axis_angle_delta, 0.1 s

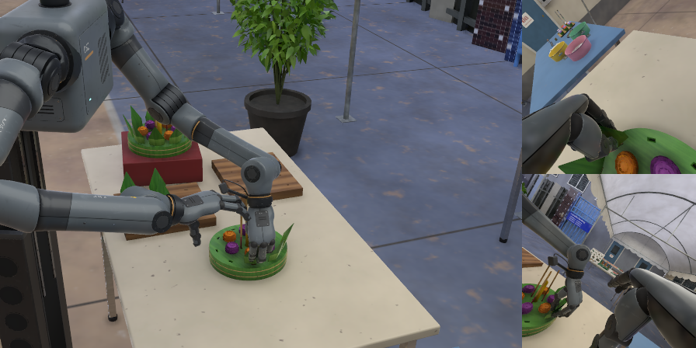R 417 -159 272, 37 35 -86, 76 42 50, 96, tips 17 -13 122, 29 106 123, 6 107 125, -18 107 121. L 492 7 80, -7 25 -96, -26 93 26, 3, tips 16 -35 124, 24 -54 125, 6 -55 125, -14 -43 56. Base. Camera 547 -1357 1038, -3 88 -47, 100 5 3

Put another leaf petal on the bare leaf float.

right position: 0.0 0.0 0.0; thumb: 0.0 0.0 0.0; index: 0.0 0.0 0.0; middle: 0.0 0.0 0.0; ring: 0.0 0.0 0.0
left position: 0.0 0.0 -0.6; gripper: 0.0; thumb: 0.3 -2.1 -0.7; index: -0.1 1.3 -0.5; middle: 0.0 0.9 -0.4; ring: 0.0 0.0 0.0
base: 0.0 0.0 0.0
